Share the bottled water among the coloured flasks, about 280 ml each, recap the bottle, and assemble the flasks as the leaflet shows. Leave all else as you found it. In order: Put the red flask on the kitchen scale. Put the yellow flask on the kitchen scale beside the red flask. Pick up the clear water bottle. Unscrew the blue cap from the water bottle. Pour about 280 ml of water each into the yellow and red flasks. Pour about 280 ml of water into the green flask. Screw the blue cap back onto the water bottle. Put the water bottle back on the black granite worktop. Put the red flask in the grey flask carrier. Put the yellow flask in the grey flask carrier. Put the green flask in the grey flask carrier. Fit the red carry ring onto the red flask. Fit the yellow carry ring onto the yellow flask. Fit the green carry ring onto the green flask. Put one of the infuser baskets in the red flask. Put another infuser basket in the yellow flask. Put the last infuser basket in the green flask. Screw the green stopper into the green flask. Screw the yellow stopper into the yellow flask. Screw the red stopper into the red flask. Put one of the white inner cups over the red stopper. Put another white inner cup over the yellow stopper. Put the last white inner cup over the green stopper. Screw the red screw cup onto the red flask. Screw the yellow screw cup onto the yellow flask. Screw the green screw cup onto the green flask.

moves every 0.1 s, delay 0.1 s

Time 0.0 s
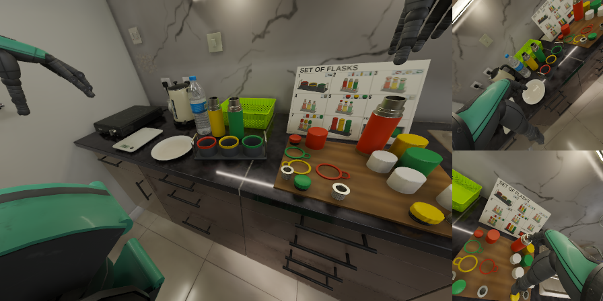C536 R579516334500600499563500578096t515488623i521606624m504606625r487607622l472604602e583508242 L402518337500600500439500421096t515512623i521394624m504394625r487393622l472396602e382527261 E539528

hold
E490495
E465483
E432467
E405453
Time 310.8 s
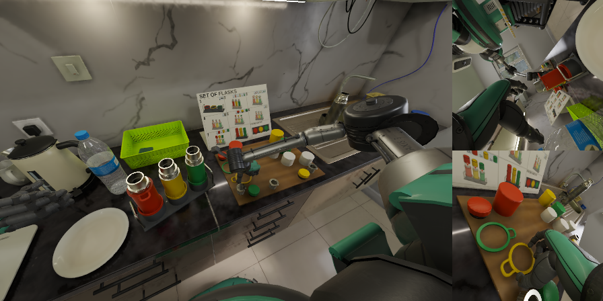C542 R523634356500600501566500575043t514507621i515587622m506543574r490540566l479539559e578544320 L396583301537521590407500538096t515512623i522395624m504394625r487393621l472395602e379548192 E477540

R508500501500518500500t498500500
R508499501500518500500
R508500501500518500500
R508500501500518500500
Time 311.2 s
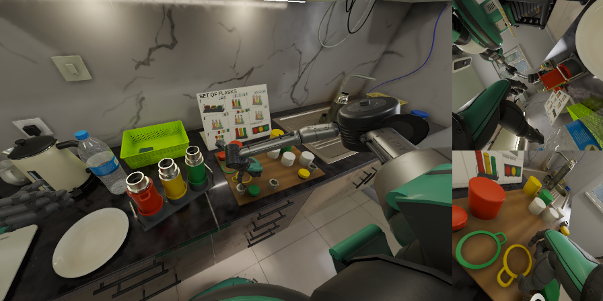C542 R526634356500600500584500555044t512506621i515588621m506543574r490540566l479539560e576545321 L396583301537521591407500538096t515512623i522395624m504394625r487393621l472395602e379548192 E477540

R508500501500518500500t502500500
R507499501500516500500
R506500501500513500500
R504500500500508500500t502500500
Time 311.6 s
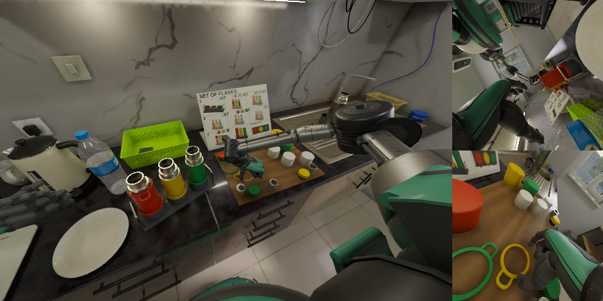C542 R529634357500600501595500532045t514506621i515588621m506543574r490540566l479539560e575547321 L396583301537521590407500538096t515512623i522395624m504394625r487393621l472395602e379548192 E477540

R501500500t501500500
hold
hold
hold
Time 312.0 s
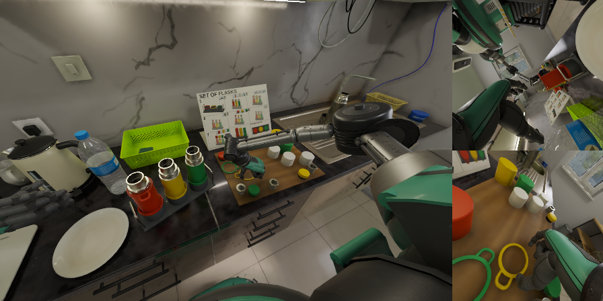C542 R530634357500600501596500528045t515506621i515588621m506543574r490540566l479539560e575547321 L396583301537521590407500538096t515512623i522395624m504394625r487393621l472395602e379548192 E477540

hold
R500499500t500499501i500501502
R500498500t500496504i500504504
Rt501496504
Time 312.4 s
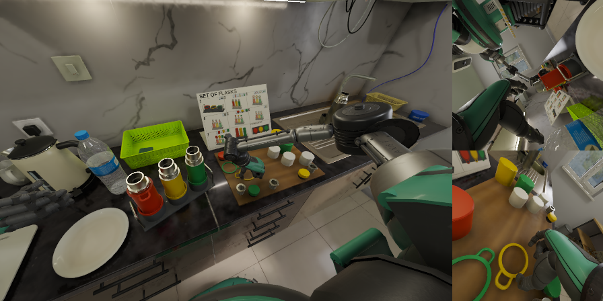C542 R530634357500600501596500528046t515505621i515589623m506543574r490540566l479539560e575547321 L396583301537521590407500538096t515512623i522395624m504394625r487393621l472395602e379548192 E477540

Rt502497502
R500495500t500499500
R500490500t501500500e500493501
R500488500t499500500
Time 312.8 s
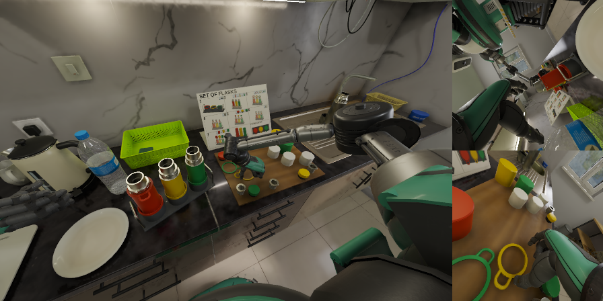C542 R530632357500600501596500528051t516502624i515592625m506543574r490540566l479539560e575546321 L396583301537521590407500538096t515512623i522395624m504394625r487393621l472395602e379548192 E477540

R500488499
hold
R501497500
hold
